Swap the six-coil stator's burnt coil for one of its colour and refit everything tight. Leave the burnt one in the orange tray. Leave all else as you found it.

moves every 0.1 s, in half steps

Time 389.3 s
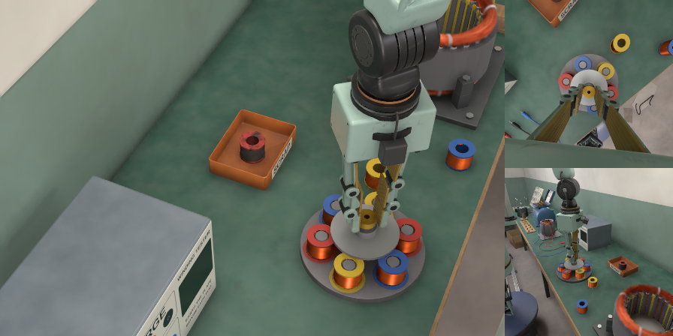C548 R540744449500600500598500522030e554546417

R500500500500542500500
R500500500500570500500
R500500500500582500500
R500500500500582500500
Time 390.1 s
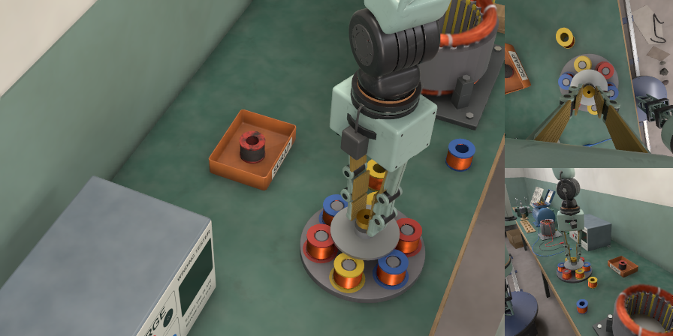C548 R540744449500600500561500420030e554547417

R500500500500582500500
R500500500500584500500
R500500500500584500500
R500500500500582500500
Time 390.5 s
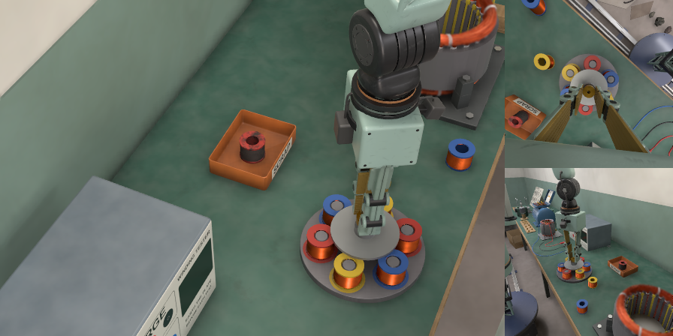C548 R540744449500600500503500400030e554547417

R500500500500582500500
R500500500500582500500
R500500500500582500500
R500500500500584500500
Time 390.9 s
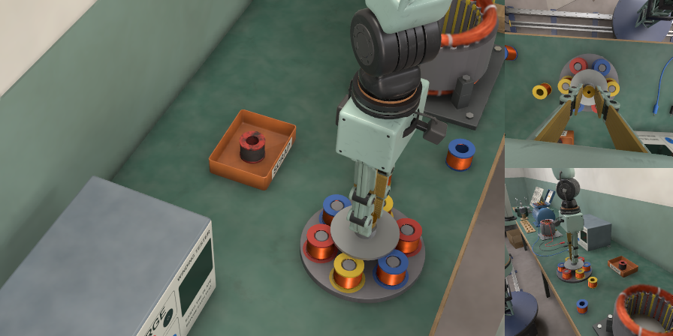C548 R540744449500600500444500417030e554547417

R500500500500582500500
R500500500500582500500
R500500500500584500500
R500500500500582500500
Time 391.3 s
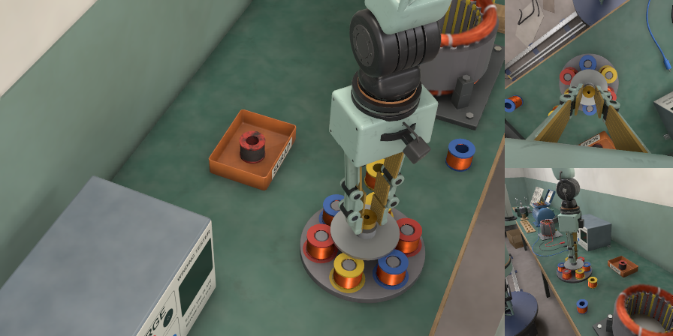C548 R540744449500600500406500466030e554547417

R500500500500580500500
R499500498500578500500
R500500500500580500500
R500500500500580500500
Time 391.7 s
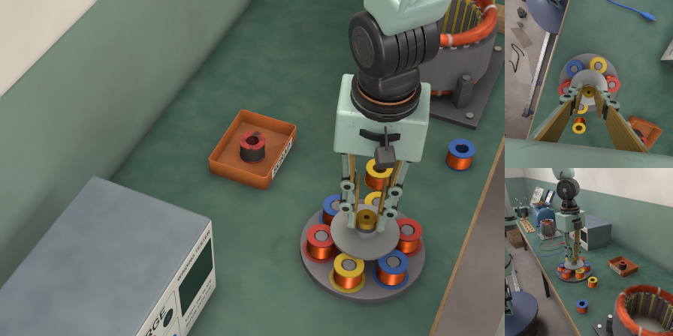C548 R540744449500600501403500525030e554547417

R500500500498580501500
R500500500500580500500
R500500500500580500500
R499500498500578500500
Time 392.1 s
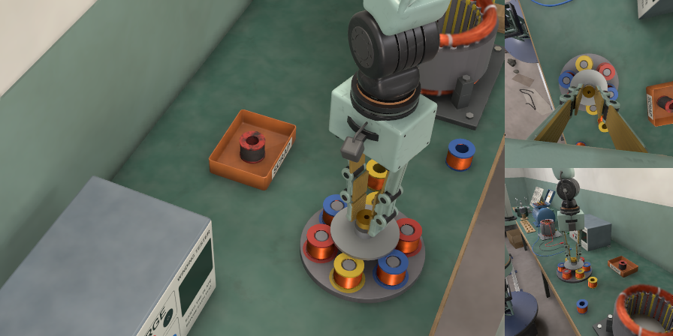C548 R540744449500600500434500575030e554547417

R499500498501580502500
R500500500500580500500
R500500500500580500500
R500500500501580502500
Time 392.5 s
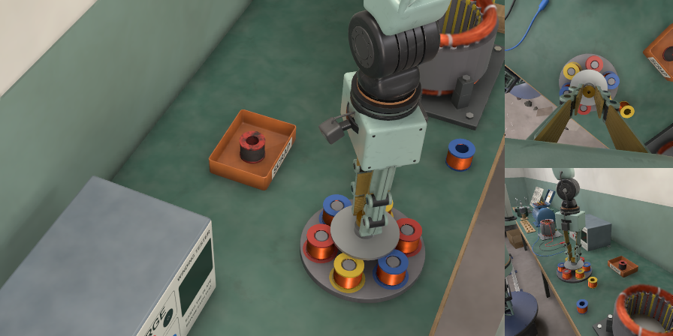C548 R540744449500600500488500599030e554547417

R500500500500580500500
R500500500500580500500
R500500500500578500500
R500500500501580502500
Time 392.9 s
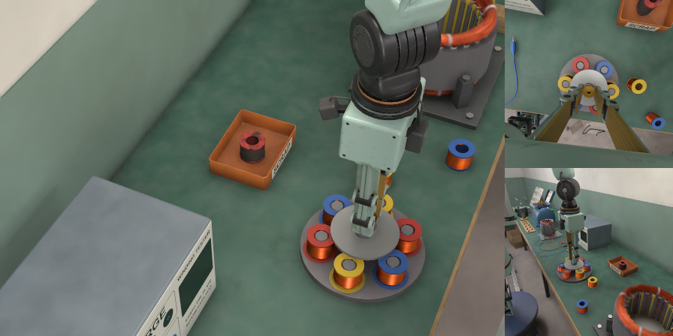C548 R540744449500600500546500589030e554547417

R500500500500582500500
R500500500500580500500
R500500500500556500500
hold
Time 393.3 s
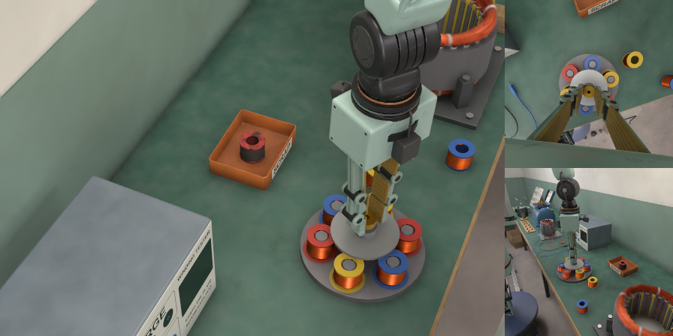C548 R540744449500600500582500557030e554547417

R500500500500504500500
hold
hold
R500500500500500500511
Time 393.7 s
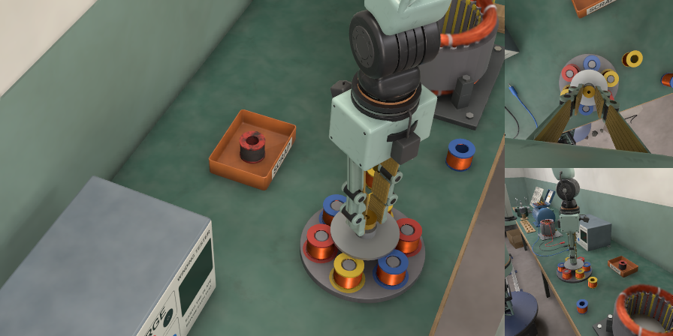C548 R540744449500600500582500557030e554547417

hold
hold
hold
hold
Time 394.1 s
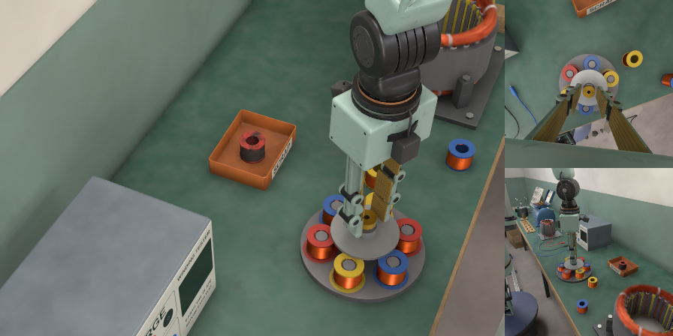C548 R540744449500600500582500557041e554547417

hold
R500500500500498500500
R500500500500472500500
R500500500500438500500
R500500500500420500500
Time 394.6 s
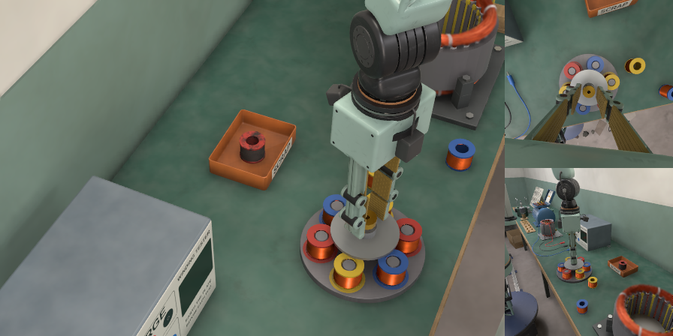C548 R540744449500600500568500574041e554547417

R500500500500418500500
R500500500500420500500
R500500500500420500500
R500500500500420500500
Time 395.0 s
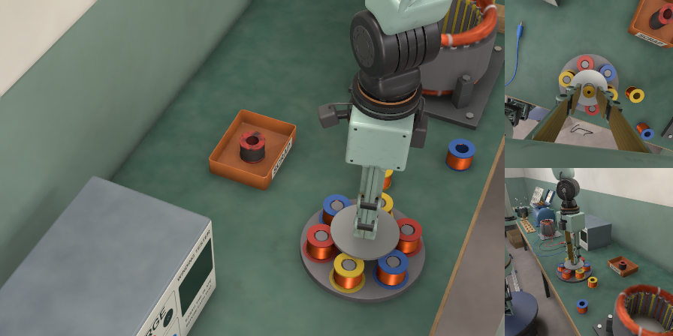C548 R540744449500600500521500598041e554547417

R500500500500420500500
R500500500500420500500
R500500500500420500500
R500500500500420500500
